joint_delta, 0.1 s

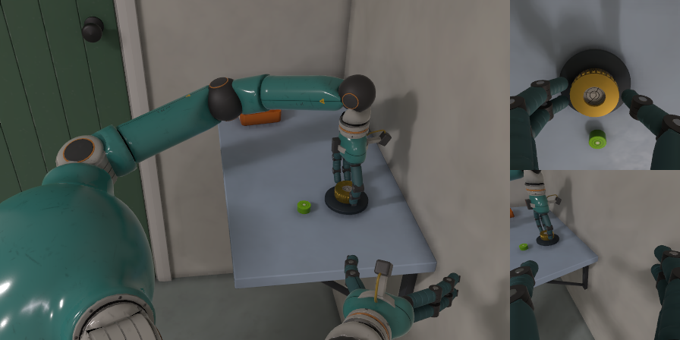R joints 33 75 55 121 -76 67 -100, 497 -328 190, 75 61 -25, 65 -75 12, 126, tips 0 -75 146, 12 74 147, -12 74 147. L joints 138 39 -72 59 -84 104 -50, 636 44 42, 3 1 -100, -21 -98 -1, 60, tips 0 39 146, 12 -38 147, -12 -38 146. Torso joints 225. Base. Camera 87 -786 809, 30 75 -59, 93 -37 0

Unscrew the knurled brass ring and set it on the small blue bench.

L494499509501493503241501t500501500i500499500m500500500 B500500500
